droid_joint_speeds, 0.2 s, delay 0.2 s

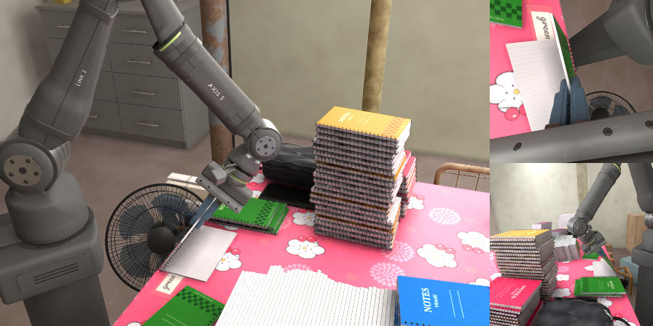R joints 26 39 104 -9 78 -69, 292 -167 82, -64 14 -76, -54 62 57, 2. Camera 14 -957 679, 39 78 -48, 89 -46 -4

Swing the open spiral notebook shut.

[0.03, 0.25, -0.15, 0.05, 0.25, -0.17, 0.71]
